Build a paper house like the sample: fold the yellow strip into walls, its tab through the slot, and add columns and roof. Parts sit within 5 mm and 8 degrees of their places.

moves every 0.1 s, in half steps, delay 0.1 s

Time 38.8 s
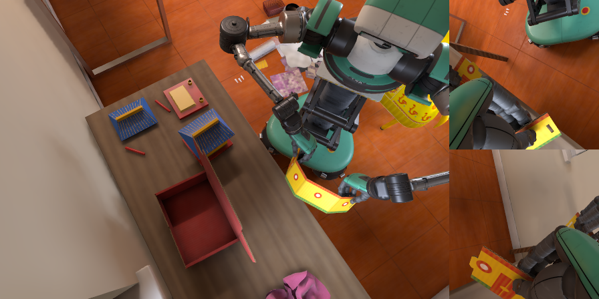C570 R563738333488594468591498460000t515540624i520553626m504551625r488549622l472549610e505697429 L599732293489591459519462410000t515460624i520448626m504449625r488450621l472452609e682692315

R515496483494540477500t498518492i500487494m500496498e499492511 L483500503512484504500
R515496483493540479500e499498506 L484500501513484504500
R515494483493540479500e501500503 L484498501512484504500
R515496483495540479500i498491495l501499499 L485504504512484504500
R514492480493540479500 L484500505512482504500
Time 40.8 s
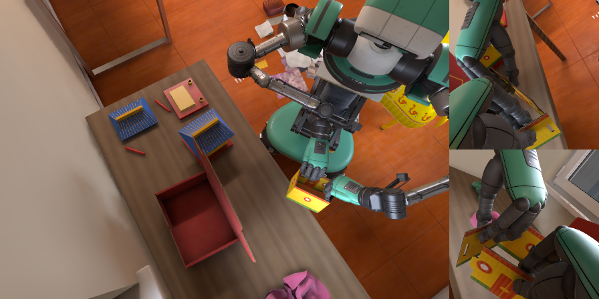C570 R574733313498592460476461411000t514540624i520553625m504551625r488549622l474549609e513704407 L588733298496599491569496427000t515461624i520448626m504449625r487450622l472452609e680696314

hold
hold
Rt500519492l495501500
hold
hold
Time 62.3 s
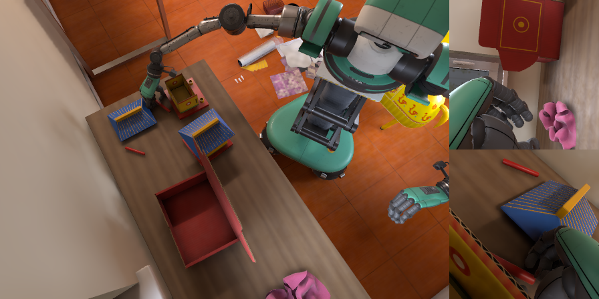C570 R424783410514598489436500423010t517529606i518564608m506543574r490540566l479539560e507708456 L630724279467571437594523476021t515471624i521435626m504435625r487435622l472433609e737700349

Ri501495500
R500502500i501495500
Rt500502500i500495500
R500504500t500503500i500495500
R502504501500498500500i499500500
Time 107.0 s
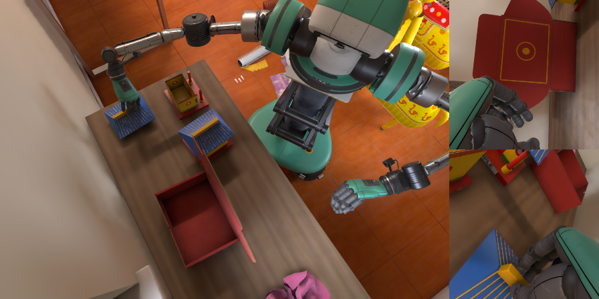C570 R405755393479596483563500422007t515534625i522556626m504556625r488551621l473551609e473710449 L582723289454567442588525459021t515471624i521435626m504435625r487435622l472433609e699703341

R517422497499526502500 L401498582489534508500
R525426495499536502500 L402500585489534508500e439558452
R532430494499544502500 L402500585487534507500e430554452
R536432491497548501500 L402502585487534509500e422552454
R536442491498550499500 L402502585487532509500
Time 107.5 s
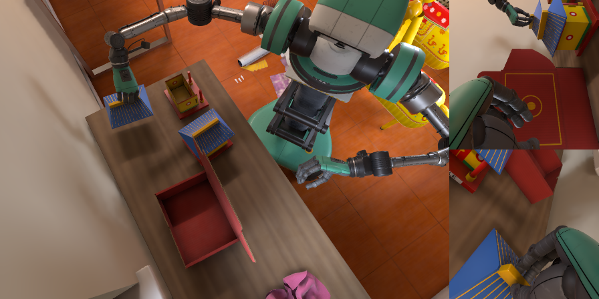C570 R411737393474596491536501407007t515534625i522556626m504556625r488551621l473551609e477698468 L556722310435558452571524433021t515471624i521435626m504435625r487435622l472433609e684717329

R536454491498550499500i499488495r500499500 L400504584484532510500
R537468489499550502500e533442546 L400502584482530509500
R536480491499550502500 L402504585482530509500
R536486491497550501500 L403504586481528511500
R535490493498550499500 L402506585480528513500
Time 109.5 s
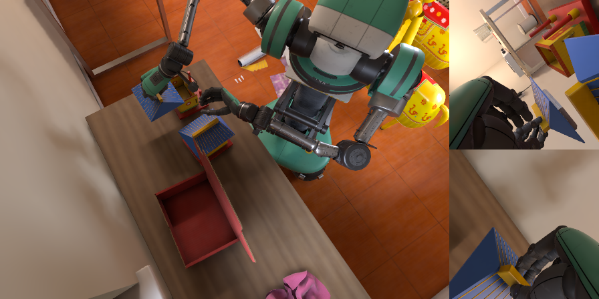C570 R437725387483596524420501440007t515534625i522556626m504556625r488551622l473551609e488667472 L480726375402516488510483402021t515471624i521435626m504435625r487435622l472433609e605729330

B499500500
B491502500
B477506500
R504496504 B460511500
B449514501
B446515501
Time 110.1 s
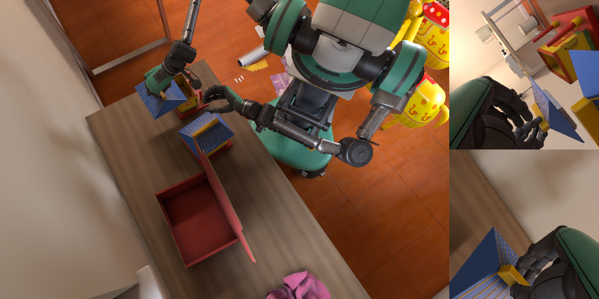C570 R444726395483596524420501440007t515534625i522556626m504556625r488551622l473551609e497667482 L486726382402516488509484402021t515471624i521435626m504435625r487435622l472433609e615729340

B451513501
B464510500
B481505500
hold
Rt503517495m501496499
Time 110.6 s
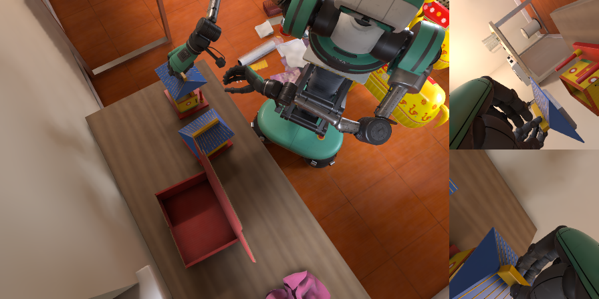C570 R459725410482596524420500440007t515534625i522556626m504556625r488551622l473551609e508667494 L501725398402515487510483402021t515471624i521435626m504435625r487435622l472433609e626730352

hold
hold
hold
hold
hold
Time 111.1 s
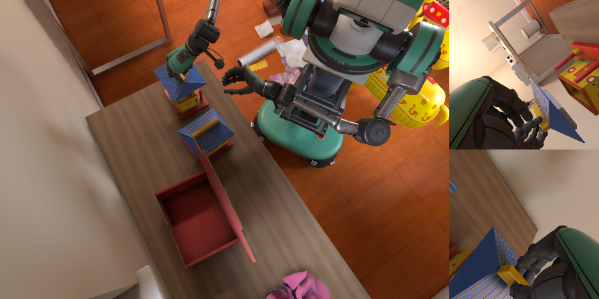C570 R458725409483596524420500440007t515534625i522556626m505556626r488551622l473551609e508667494 L500725397402515488510483402021t515471624i521435626m504435625r487435622l472433609e626729352

L498500499
hold
hold
R503506499499502502500
R504516500500502504500
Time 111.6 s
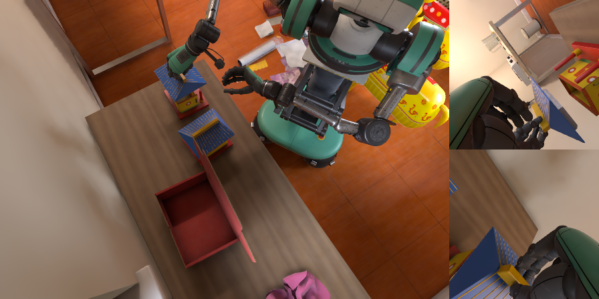C570 R458725409483596524420500440007t515534625i522556626m505556626r488551622l473551609e508667494 L500726397402516488510483402021t515471624i521435626m504435625r487435622l472433609e626729352

R507530499500504504500
R510536498501506507500
R510540498499506506500
R508536497499504506500
R503526499
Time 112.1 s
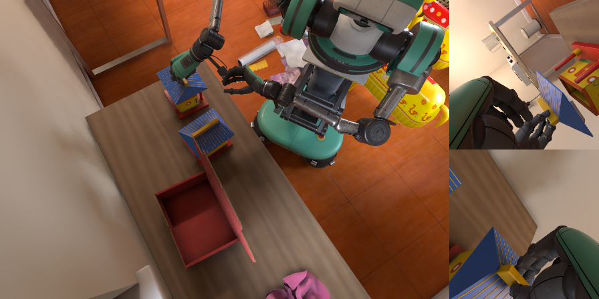C570 R459733408479595524418496444007t515534625i522556626m505556626r488551622l473551609e506669492 L500726397402516488510483402021t515471624i521435626m504435625r487435622l472433609e626729352

R503514499
R500504500
hold
hold
R500502500
R500504500503502499500
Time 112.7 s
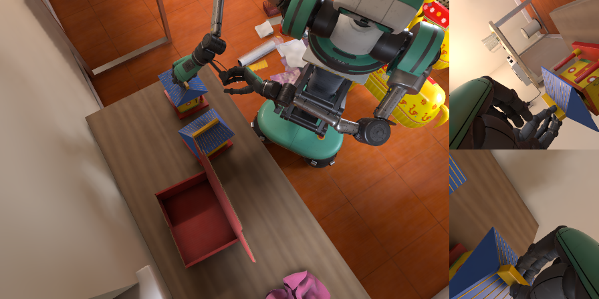C570 R459736408478594524417495444007t515534625i522556626m505556626r488551622l473551609e506670492 L500726397402516488510483402021t515471624i521435626m504435625r487435622l472433609e626729352

R500506500
R500506500
R500506500
R500506500
R500506500
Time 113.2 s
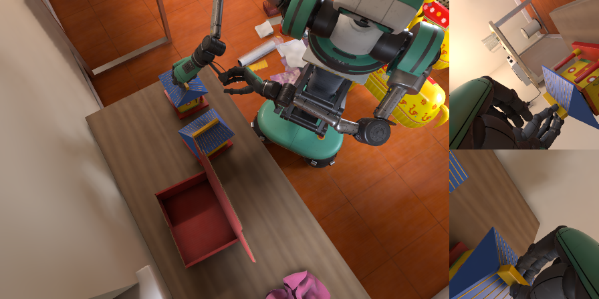C570 R459738408479594526417496445007t515534625i522556626m505556626r488551622l473551609e505670491 L500726397402516488510483402021t515471624i521435626m504435625r487435622l472433609e626729352

R500504500
R502506501
R502506501
R502506501
R500506500
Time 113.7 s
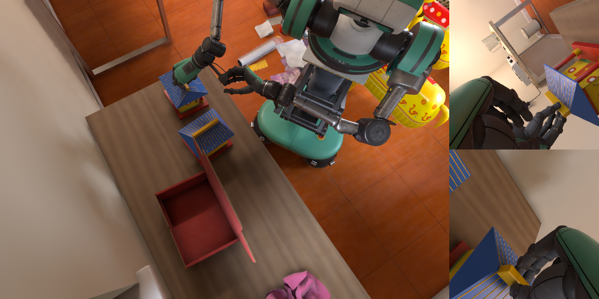C570 R459740408479594526417496445007t515534625i522556626m505556626r488551622l473551609e504671491 L500726397402516488510483402021t515471624i521435626m504435625r487435622l472433609e626729352

R500506500
R500506500
R500504500
hold
R500498500
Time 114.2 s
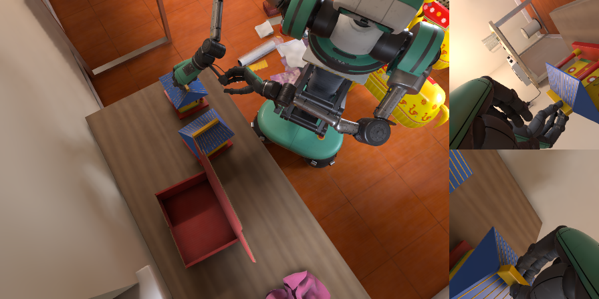C570 R459741408479594526417497445007t515534625i522556626m505556626r488551622l473551609e504672491 L500726397402516488510483402021t515471624i521435626m504435625r487435622l472433609e626729352

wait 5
Rt503512497i498491497m500497499
Rt501503499i499498499m500499499r500499500
Rt500499500i500501500m500501500r500501500l500501500
Rt500499500i501501500m500502500r500502500l500502500
Rt500498500i501502500m500502500r500503500l500503500
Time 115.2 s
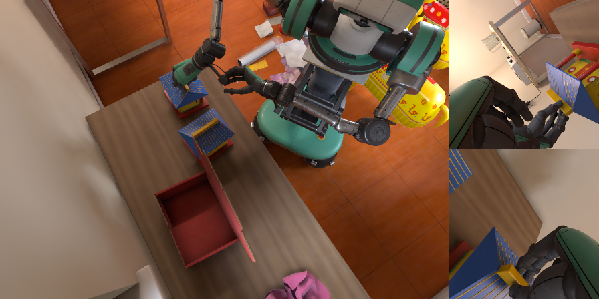C570 R459741408479594526417496445010t515532625i522557626m504557626r488551622l473552609e504672491 L500726397402516488510483402021t515471624i521435626m504435625r487435622l472433609e626729352

Rt500498500i500502500m500503500r500504500l500503500
R502490501t500495499i500506499m500506499r500509500l499508500 L506498496
R501476503t500492499i499511499m500511499r500516500l500514500 L516496490
R501452507m500510499l500513500 L530492481
R502434514t500502500i499501500m500501500r500504500l500506500 L539490475
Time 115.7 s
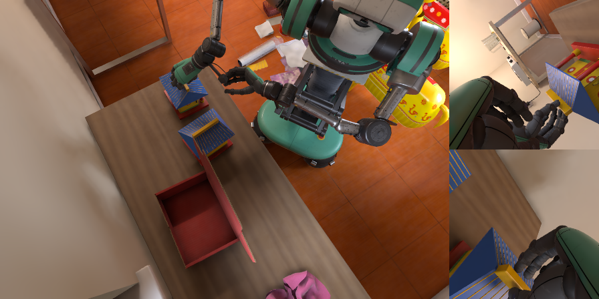C570 R459738408479594526417497445025t515526625i522566625m504566625r488564621l472564609e505670492 L502725395402516488510483402021t515471624i521435626m504435625r487435622l472433609e628730350

R504422538t500499500i500502500m500502500r500504500l500507500 L546488470
R505418561t500494500i500507500m500507500r500509500l500511500 L549490469
R507418580t500486500i500514500m500514500r500512500l501513500 L546488470
R509424585t500484500i500516500m500516500r500513500l501512500 L543488472
R507444571r500511500 L533492479
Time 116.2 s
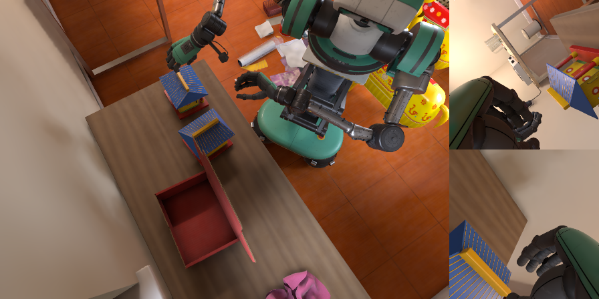C570 R460719421478594525417496444046t515516625i521577625m504578625r488577622l473579610e520661504 L513723388402515488510483402021t515471624i521435626m504435625r487435622l472433609e640730345

R504462547 L523496485
R501482521l500503500 L511498492
Rl499503500
R499500502
hold
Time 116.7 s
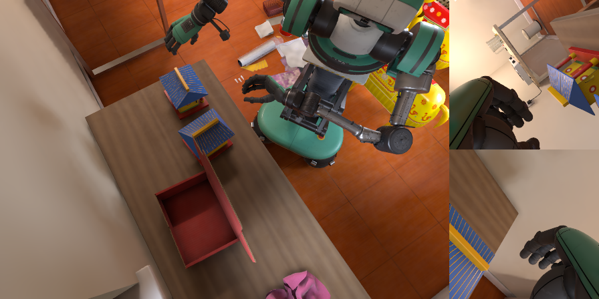C570 R461712429479594526417496444063t515508625i521586625m504586625r488586622l472587610e526660509 L518722385402516488510483402021t515471624i521435626m504435625r487435622l472433609e643730344

hold
hold
hold
hold
hold
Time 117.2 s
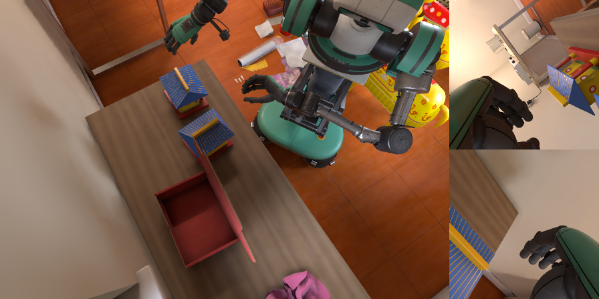C570 R461712430479594526417496445063t515508625i521586625m504586625r488586622l472588610e526660509 L518722385402516487510483402021t515471624i521435626m504435625r487435622l472433609e643730344

hold
hold
hold
hold
hold
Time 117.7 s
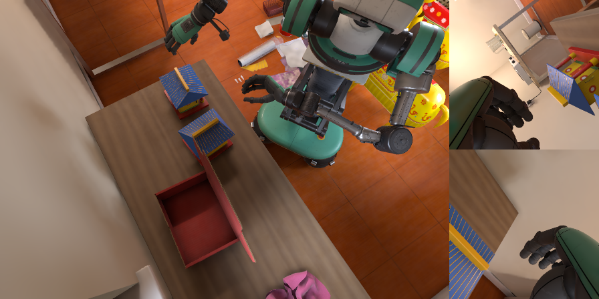C570 R461712430479594526417496445063t515508625i521586625m504586625r488586622l472588610e526660509 L518722385402516487510483402021t515471624i521435626m504435625r487435622l472433609e643730344

done
